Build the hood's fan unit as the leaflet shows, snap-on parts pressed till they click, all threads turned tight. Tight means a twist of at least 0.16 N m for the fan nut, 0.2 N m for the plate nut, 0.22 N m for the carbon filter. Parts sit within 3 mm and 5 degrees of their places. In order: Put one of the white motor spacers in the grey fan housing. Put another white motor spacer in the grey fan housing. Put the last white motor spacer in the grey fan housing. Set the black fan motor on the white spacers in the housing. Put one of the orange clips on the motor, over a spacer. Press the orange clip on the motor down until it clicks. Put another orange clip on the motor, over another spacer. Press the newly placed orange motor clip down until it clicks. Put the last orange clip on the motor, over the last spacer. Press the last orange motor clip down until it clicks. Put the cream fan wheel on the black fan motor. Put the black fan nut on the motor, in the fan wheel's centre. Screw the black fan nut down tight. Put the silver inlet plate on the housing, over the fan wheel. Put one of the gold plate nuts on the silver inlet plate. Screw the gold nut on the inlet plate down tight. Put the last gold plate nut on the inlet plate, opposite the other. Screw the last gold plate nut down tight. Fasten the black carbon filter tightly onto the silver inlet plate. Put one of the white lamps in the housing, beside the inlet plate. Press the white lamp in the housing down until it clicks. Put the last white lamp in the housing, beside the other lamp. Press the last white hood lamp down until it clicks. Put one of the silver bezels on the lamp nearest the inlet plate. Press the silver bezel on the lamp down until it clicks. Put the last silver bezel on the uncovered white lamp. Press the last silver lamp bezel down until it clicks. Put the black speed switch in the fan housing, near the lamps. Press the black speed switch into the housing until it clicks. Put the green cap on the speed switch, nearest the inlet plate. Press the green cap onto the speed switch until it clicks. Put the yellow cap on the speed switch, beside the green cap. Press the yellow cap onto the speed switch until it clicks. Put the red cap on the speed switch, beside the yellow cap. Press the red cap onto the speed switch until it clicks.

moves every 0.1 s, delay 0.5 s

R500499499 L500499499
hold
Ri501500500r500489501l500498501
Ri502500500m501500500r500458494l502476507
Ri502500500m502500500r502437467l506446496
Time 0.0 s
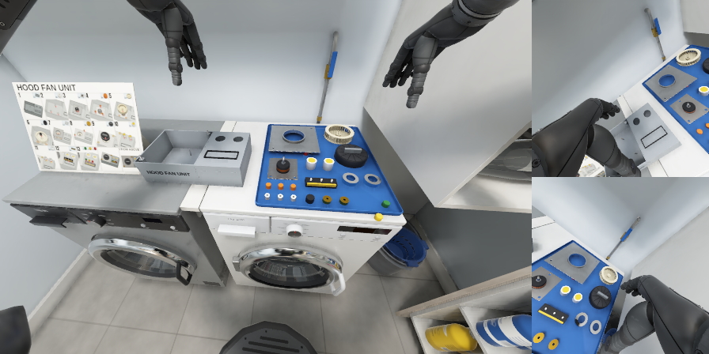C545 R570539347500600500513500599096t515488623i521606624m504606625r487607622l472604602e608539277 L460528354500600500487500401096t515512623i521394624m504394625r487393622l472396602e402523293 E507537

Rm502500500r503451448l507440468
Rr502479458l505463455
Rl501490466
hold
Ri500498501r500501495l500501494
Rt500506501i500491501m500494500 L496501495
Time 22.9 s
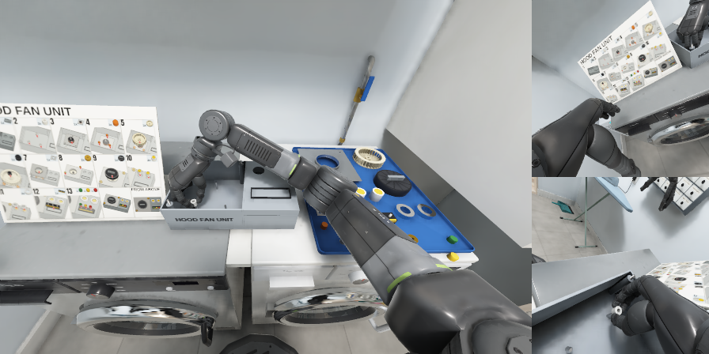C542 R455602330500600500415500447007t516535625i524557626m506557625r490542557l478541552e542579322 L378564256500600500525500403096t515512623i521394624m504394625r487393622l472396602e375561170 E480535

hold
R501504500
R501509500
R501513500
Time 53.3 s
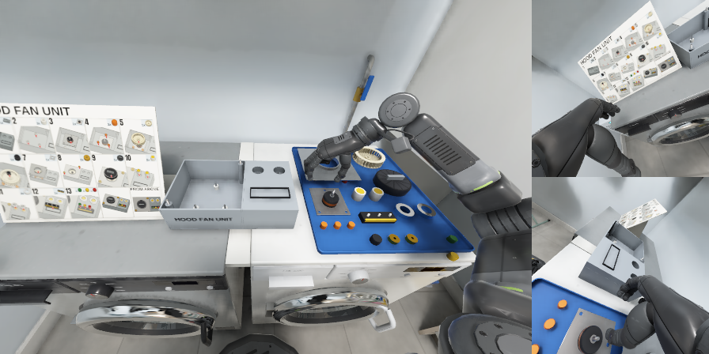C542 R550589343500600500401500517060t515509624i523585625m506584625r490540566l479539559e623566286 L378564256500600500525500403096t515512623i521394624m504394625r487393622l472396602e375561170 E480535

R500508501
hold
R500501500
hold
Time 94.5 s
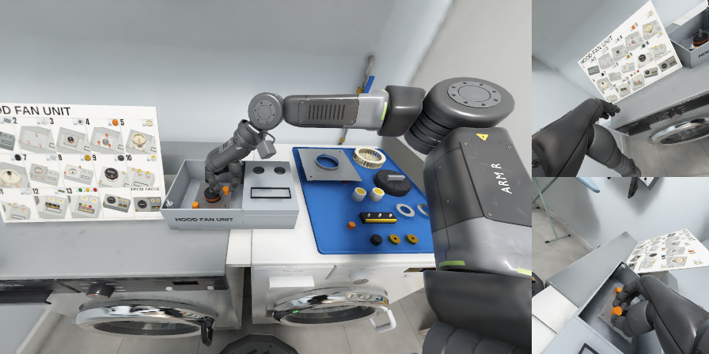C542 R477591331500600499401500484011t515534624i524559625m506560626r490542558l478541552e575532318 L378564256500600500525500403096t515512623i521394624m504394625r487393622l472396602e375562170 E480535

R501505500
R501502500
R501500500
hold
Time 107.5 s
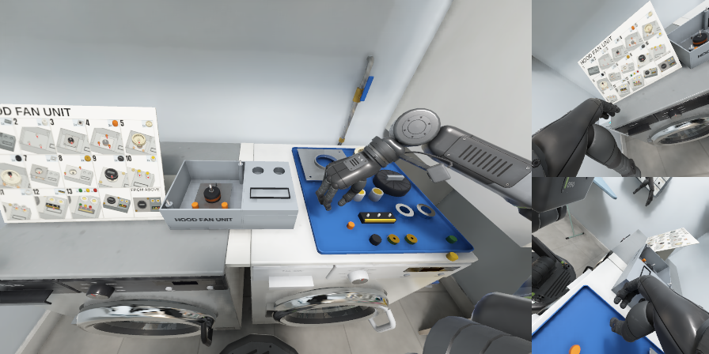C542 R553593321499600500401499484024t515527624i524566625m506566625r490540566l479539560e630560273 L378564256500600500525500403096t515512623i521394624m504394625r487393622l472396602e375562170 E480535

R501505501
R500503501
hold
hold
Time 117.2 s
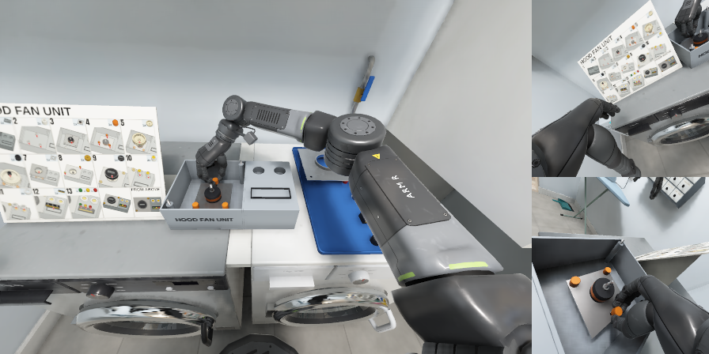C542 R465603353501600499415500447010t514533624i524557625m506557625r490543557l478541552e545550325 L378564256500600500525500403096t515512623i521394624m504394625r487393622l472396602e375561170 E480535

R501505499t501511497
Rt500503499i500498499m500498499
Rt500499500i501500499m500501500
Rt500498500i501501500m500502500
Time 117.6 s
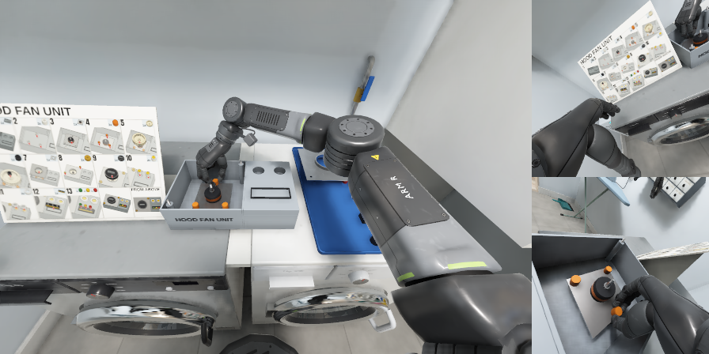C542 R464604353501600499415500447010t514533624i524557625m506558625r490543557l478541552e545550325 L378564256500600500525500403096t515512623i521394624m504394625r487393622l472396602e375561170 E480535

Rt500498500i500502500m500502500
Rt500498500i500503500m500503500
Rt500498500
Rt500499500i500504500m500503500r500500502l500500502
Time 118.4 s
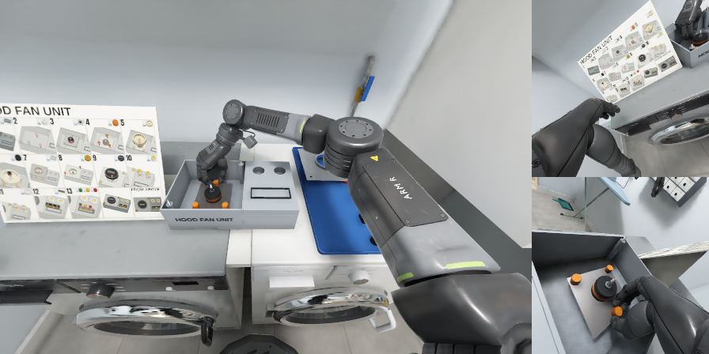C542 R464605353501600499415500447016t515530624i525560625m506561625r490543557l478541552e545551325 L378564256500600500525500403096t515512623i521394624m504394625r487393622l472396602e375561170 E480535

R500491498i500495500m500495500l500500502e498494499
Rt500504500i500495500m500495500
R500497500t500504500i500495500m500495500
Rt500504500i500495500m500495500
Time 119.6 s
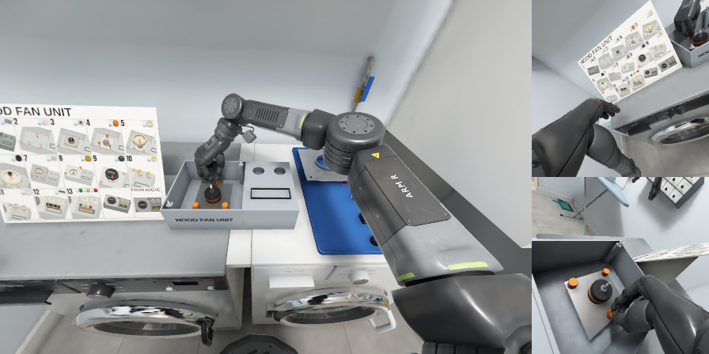C542 R464602353501600499415500447000t515540624i524551626m507551626r490540566l479539560e544548324 L378564256500600500525500403096t515512623i521394624m504394625r487393622l472396602e375562170 E480535

R500511499i498493498r500500497
R500512499t501509497i498495498r500500497l500500498
R500513499t501510497r500500497l500500498
Rt501512495i498495497m499495497r500501498l500500498
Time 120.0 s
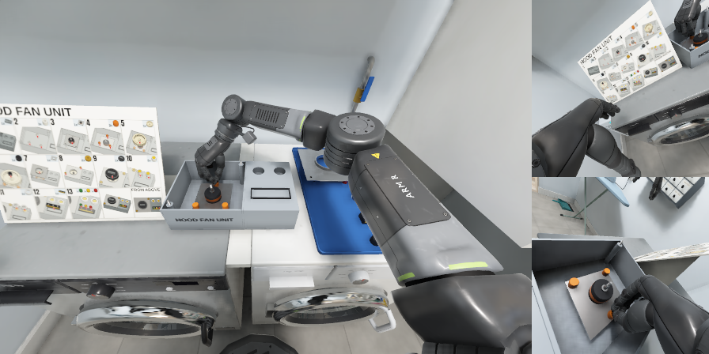C542 R464602354500600500415500447000t515543623i524549625m506550625r490540564l479539558e545549325 L378564256500600500525500403096t515512623i521394624m504394625r487393622l472396602e375562170 E480535

R501512500l500501498
R501508500t502514494i499494497r499501499
R501503500i499497499m499494497
R501499500t501508497i500501499m500499498r500500501l500500501
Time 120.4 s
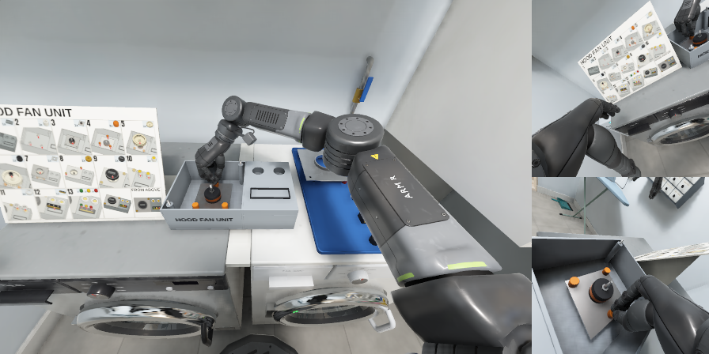C542 R464603354500600500415500448000t515542624i523549625m507549625r490540561l479540555e544549325 L378564256500600500525500403096t515512623i521394624m504394625r487393622l472396602e375562170 E480535

R502496500t501497500i501509500m501508500r500499504l501499504
Rt500488501i501513501m501514501l500499503
R502496500i501514501m500513501
Rt500491501i500509500r500500502l500500502
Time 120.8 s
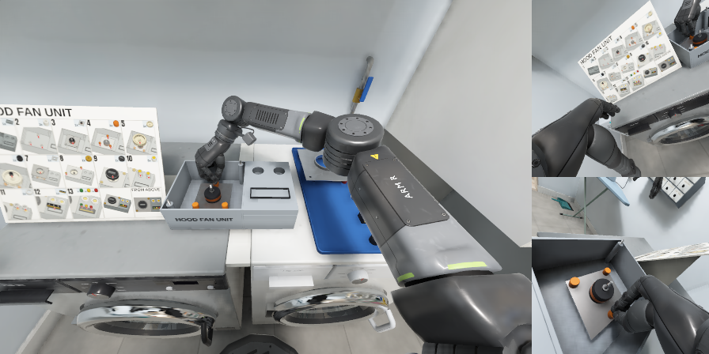C542 R464603354501600500415501447000t515542623i523548625m506549624r490541559l479541553e544549325 L378564256500600500525500403096t515512623i521394624m504394625r487393622l472396602e375562170 E480535

Rr500500502
Rr500500502
Rr500500502l500500502
R501503499
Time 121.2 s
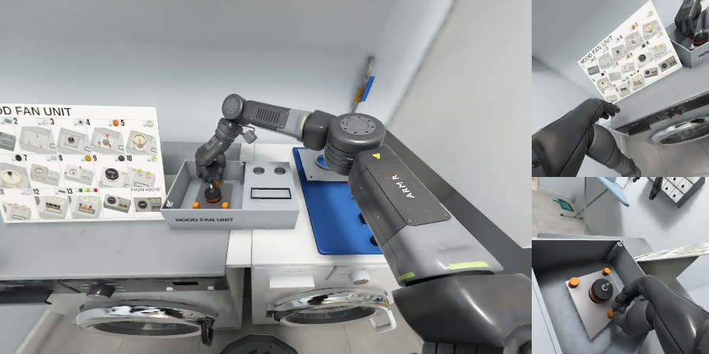C542 R464602353501600500415500447016t515532624i524562626m506563625r490540563l478540556e545549325 L378564256500600500525500403096t515512623i521394624m504394625r487393622l472396602e375562170 E480535

R502507499
R502510499l501499501e500502500
R502510500
hold
R501502500
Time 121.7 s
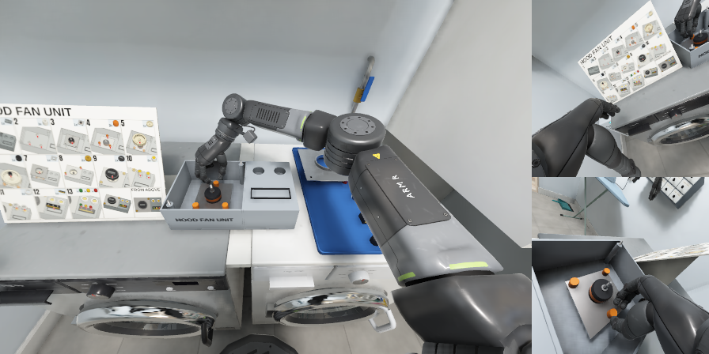C542 R464602353501600499415500447019t515530624i524564625m506564625r490540565l478540559e545549325 L378564256500600500525500403096t515512623i521394624m504394625r487393622l472396602e375562170 E480535

hold
Rt500505500i500495500m500496500
R501499499
Rt500505500i500495500m500495500
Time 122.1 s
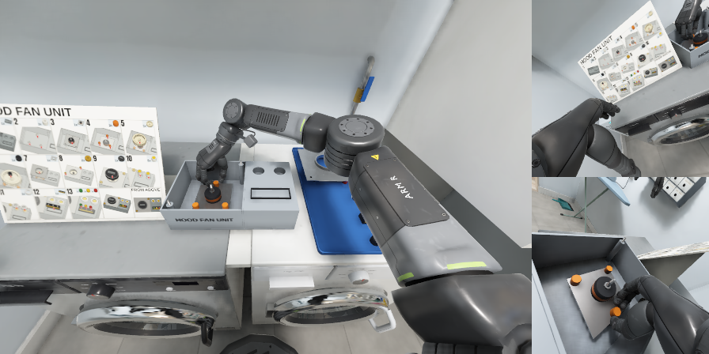C542 R465606353501600499415500447020t515530624i524564625m506564625r490540566l479539560e545550325 L378564256500600500525500403096t515512623i521394624m504394625r487393622l472396602e375562170 E480535

Rt500499500i500497500m500495500
Ri500500499m500495500
Rt500503499i499498499m501500500
Rt501512497i499496499m500499499r500500499l500500499
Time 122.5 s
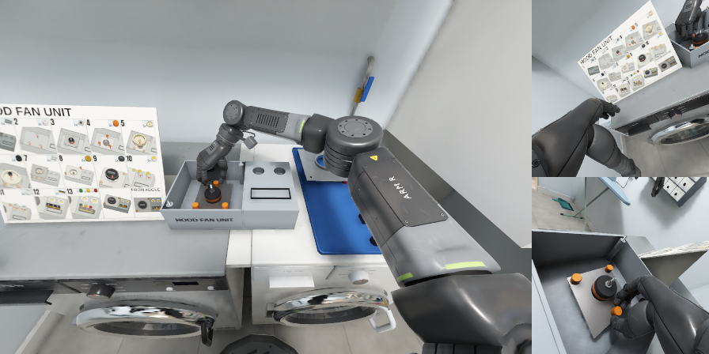C542 R465606354501600499415500447014t515532625i524560626m506561625r490540566l479539560e545550325 L378564256500600500525500403096t515512623i521394624m504394625r487393622l472396602e375562170 E480535

Rt501517495i499493498m500496497r500500497l500500497
R501498499m499495497l501500497
R501496499i499493498r500500497
R501495499m499494498r500500497l501501497
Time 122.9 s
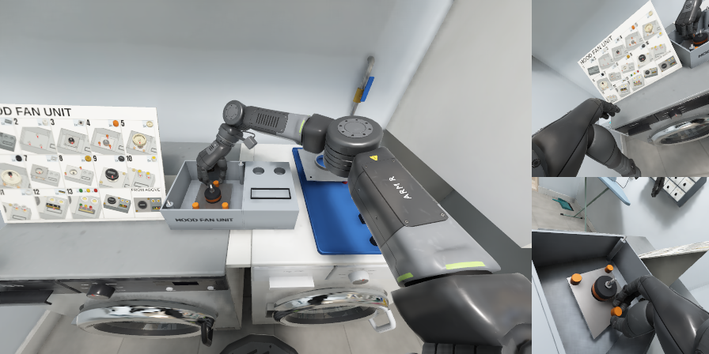C542 R464606353501600499415500447013t515531625i524559625m506558626r490540566l479539560e545550325 L378564256500600500525500403096t515512623i521394624m504394625r487393622l472396602e375562170 E480535

Rt502516495i498492498
Rt502518494i498491497m500493497r500500497l500500498
R500496499t502519493m500492496r500501497l500500498
Rl500500498
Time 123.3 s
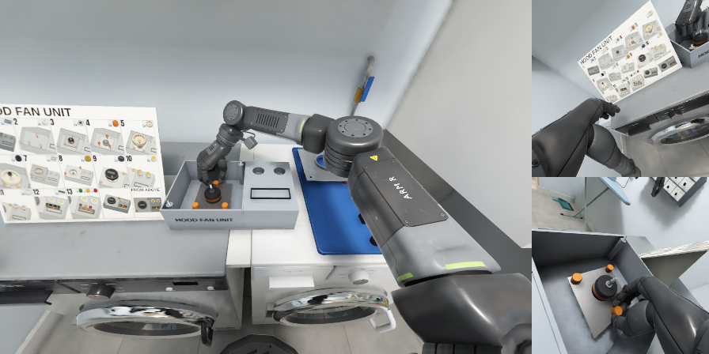C542 R465606353501600499415500447010t515534624i524558625m506558625r490540563l479539557e545550325 L378564256500600500525500403096t515512623i521394624m504394625r487393622l472396602e375562169 E480535

Rt501515495i498493497m500494497
Rt500505499i499498499m500498499r500499501l500500501
R500497499t500499500i500501500m500501500
Rt500499500i500501500m500502500
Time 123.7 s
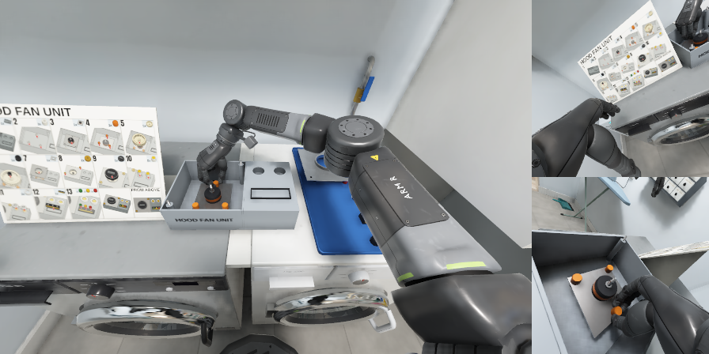C542 R465606353501600499415500447009t515534624i524558626m506558625r490540559l479539554e545550325 L378564256500600500525500403096t515512623i521394624m504394625r487393622l472396602e375562169 E480535

Rt500499499i500502500m500502500
Rt500499499i500503500m500503500
Rt500498499i500506500m500505500r500500501l501500501
Rt500498500i500504500r500500502l500500502
hold
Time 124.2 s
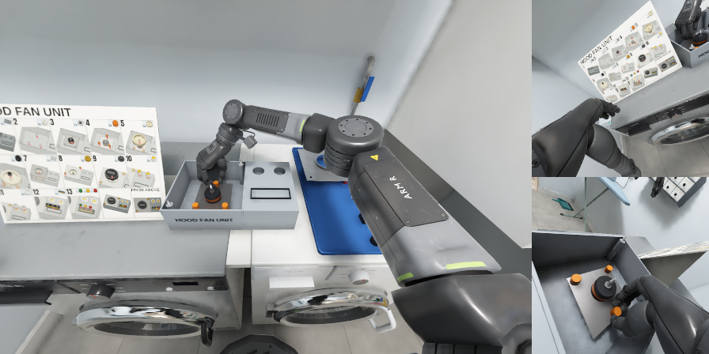C542 R464605353500600499415500447014t515531625i524559626m506559625r490540559l479540554e545550325 L378564256500600500525500403096t515512623i521394624m504394625r487393622l472396602e375562169 E480535

R502500499t500501500r500500502l500500502
R502495499r500500502
R502486500t500501500r500500502l500500502
R502473500r500500502
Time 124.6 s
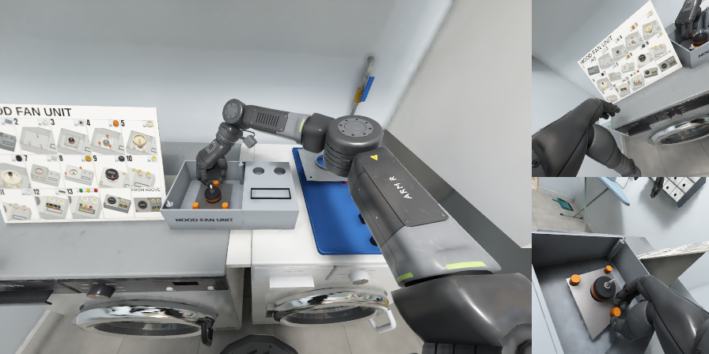C542 R464605353500600499415500447021t515529624i524564626m506563625r490539560l479540555e545550325 L378564256500600500525500403096t515512623i521394624m504394625r487393622l472396602e375562170 E480535

R503461500r500500502l500500502
R507456501500502500500i499500500e503477497
R513460504500505500500r500501502e510478497
R523470507500508500500t500495500i500505500m500505500e522480497
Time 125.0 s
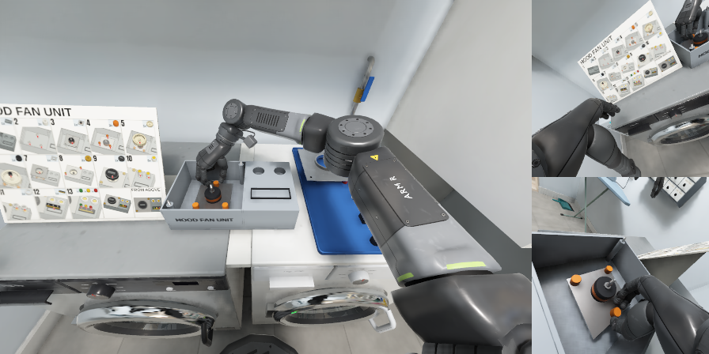C542 R464603353501600499415500447020t515529624i524564626m506564625r490539563l478539557e545549325 L378564256500600500525500403096t515512623i521394624m504394625r487393622l472396602e375562170 E480535

R532478510500511501500
R543486513500515500500
R551491516500519500500
R557494518500521500500e555493491
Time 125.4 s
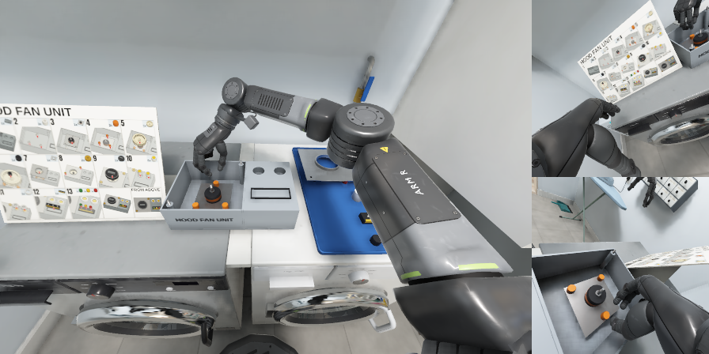C542 R467589354501600500414500450021t515529624i524564626m506564625r490540565l478539559e547541324 L378564256500600500525500403096t515512623i521394624m504394625r487393622l472396602e375561170 E480535

R558495519500521500500e552494487
R558495519500521500500e548496486
R558496519500522500500e547498483
R559496519500522500500e543500483
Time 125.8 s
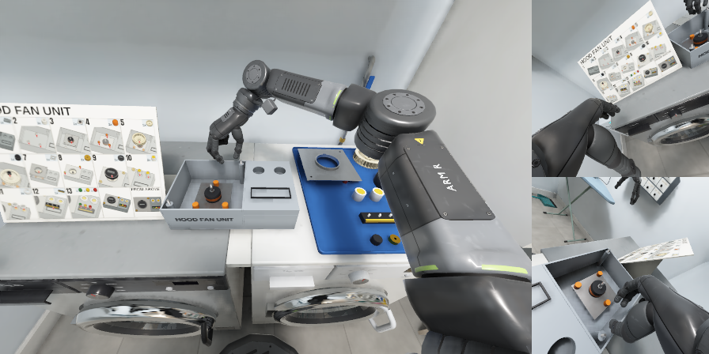C542 R481582359500600500406500467030t515524624i524569626m506569625r490540566l478539559e563537322 L378564256500600500525500403096t515512623i521394624m504394625r487393622l472396602e375561170 E480535

R559497519500522500500e540500481
R558499519500521500500e535502482
R559500519500521500500e533502481
R558502519500521500500
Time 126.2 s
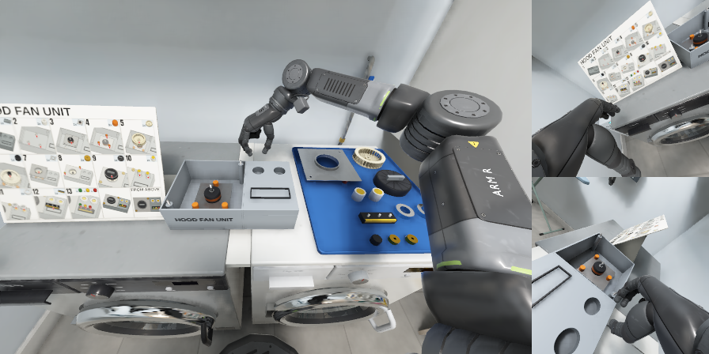C542 R503581366500600500400500495030t515524624i524569626m506569625r490540566l478539559e582536317 L378564256500600500525500403096t515512623i521394624m504394625r487393622l472396602e375562170 E480535

R558503519500522499500
R558504519500522499500
R558506519500521499500e521506484
R557508519500521500500e518506486
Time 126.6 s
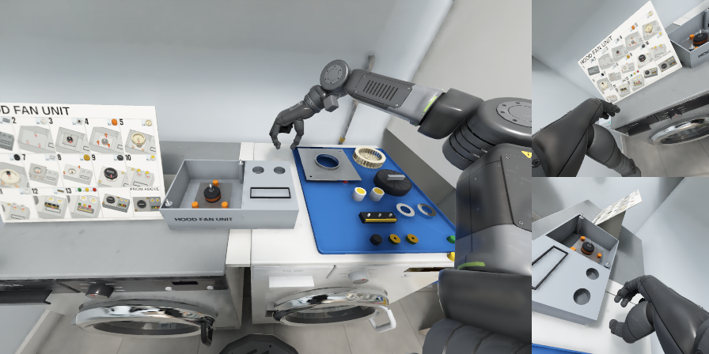C542 R525580374500600500403500524030t515524624i524569626m506569625r490540566l478539559e596536310 L378564256500600500525500403096t515512623i521394624m504394625r487393622l472396602e375561170 E480535

R558508520501522500500e516505487
R557510519500521500500e513507489
R557511519500521499500e510507492
R557513519500521499500e508508493
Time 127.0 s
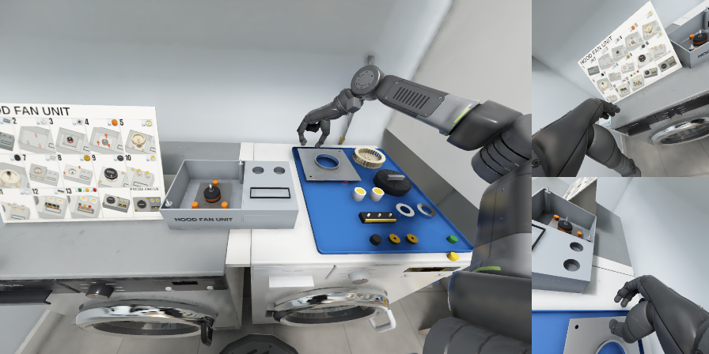C542 R548582381500600499414500551030t515524624i524569626m506569625r490540566l478539559e606539304 L378564256500600500525500403096t515512623i521394624m504394625r487393622l472396602e375561170 E480535

R557514519501522499500e506506496
R558515519501522500500e504506498
R557514519500522500500e500508503
R556515519500521500500e497510506
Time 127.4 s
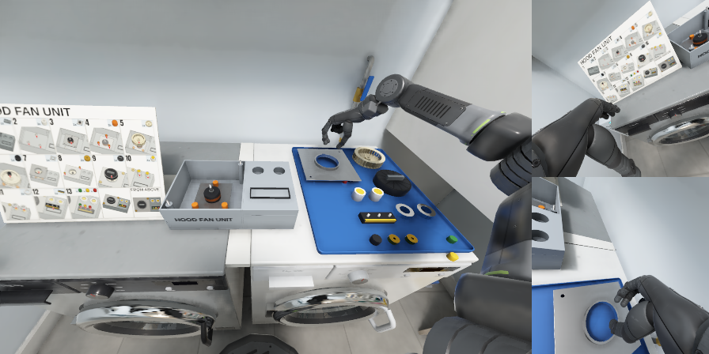C542 R570587389499600499432500573030t515524624i524569626m506569625r490540566l478539559e611542300 L378564256500600500525500403096t515512623i521394624m504394625r487393622l472396602e375562170 E480535

R554515518500520499500
R548512516501518499500
R537509513501515499500
R523507509501509499500
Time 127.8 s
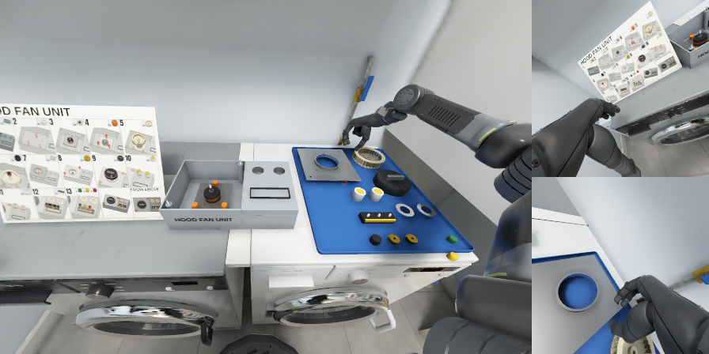C542 R595593397499600499459500591030t515524624i524569626m506569625r490540566l478539559e612545299 L378564256500600500525500403096t515512623i521394624m504394625r487393622l472396602e375561170 E480535

R512508504500505500500
R504507501
R500504501
R500502501
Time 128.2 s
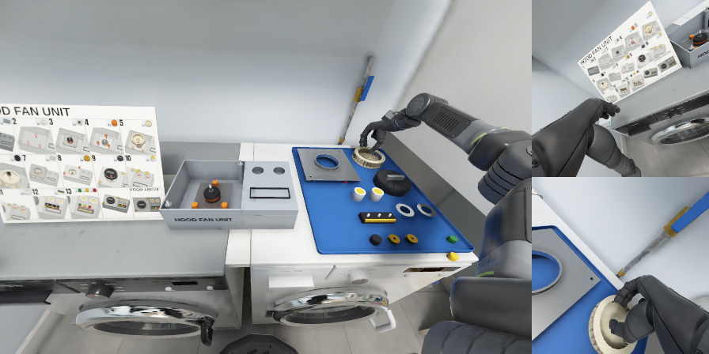C542 R611598402500600500479500598030t515524624i524569626m506569625r490540566l478539559e609548302 L378564256500600500525500403096t515512623i521394624m504394625r487393622l472396602e375562170 E480535

hold
hold
hold
hold
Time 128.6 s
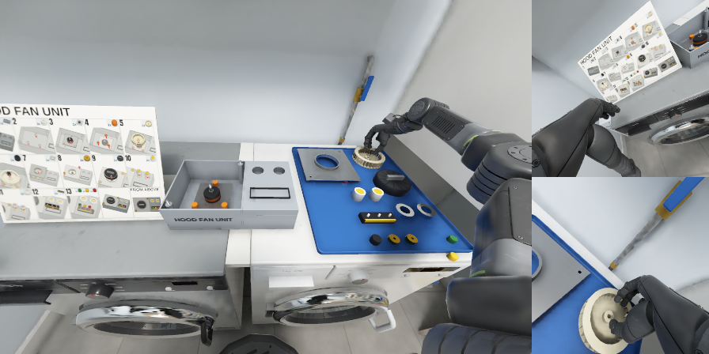C542 R614601404499600500483500599030t515524624i524569626m506569625r490540566l478539559e608549304 L378564256500600500525500403096t515512623i521394624m504394625r487393622l472396602e375562170 E480535

hold
R499499499
R498499499
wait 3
R500504498
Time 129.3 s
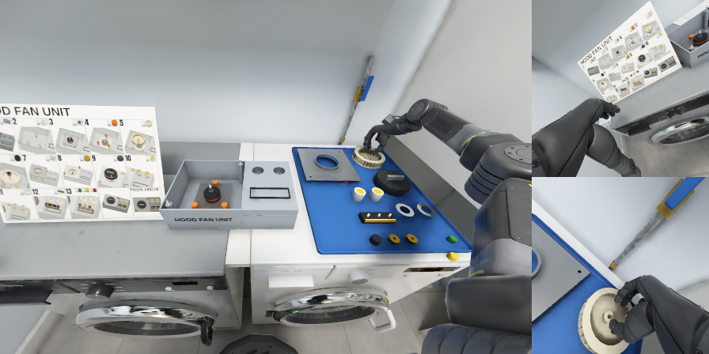C542 R614601404499600500483500599030t515524624i524569626m506569625r490540566l478539559e608550304 L378564256500600500525500403096t515512623i521394624m504394625r487393622l472396602e375562170 E480535

R501509497
R501515497
R501516498
R500514499
R500510499t500503500i500496500m500498500
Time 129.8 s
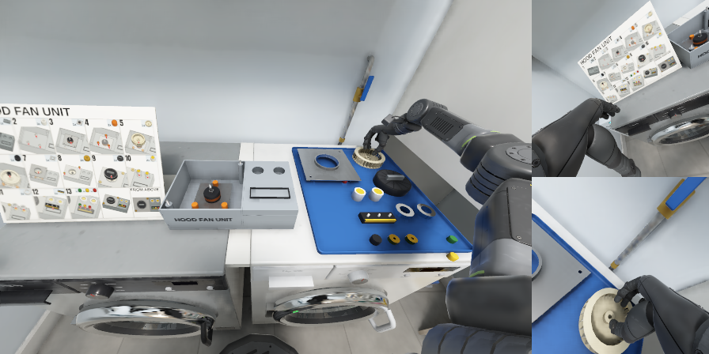C542 R614601403500600500483500599030t515524624i524569626m506569625r490540566l478539559e608550304 L378564256500600500525500403096t515512623i521394624m504394625r487393622l472396602e375562170 E480535

R500506499t500505500i500494500m500495500
R500503499t500505500i500494500
Rt500504500i500494500m500495500
Rt500504500i500494500m500495500
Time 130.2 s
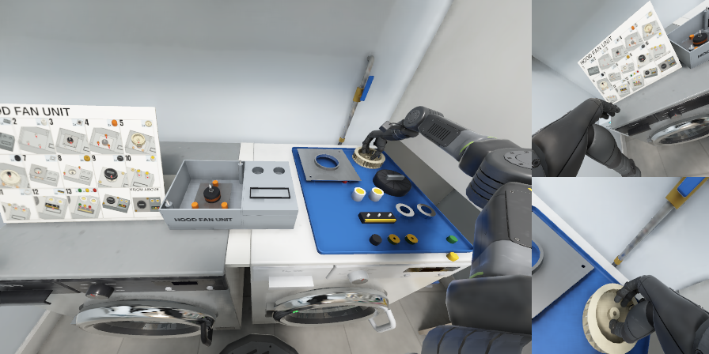C542 R614608403500600500483500599030t515524624i524569626m506569625r490540566l478539559e609552303 L378564256500600500525500403096t515512623i521394624m504394625r487393622l472396602e375561170 E480535

R499499500t500501500i500494500m500495500
Rt500504499i499497499m500499499
Rt501512497i498495498m500496498r500500498l501500499
Rt502520494i498493497m500493497r500500497l501500497
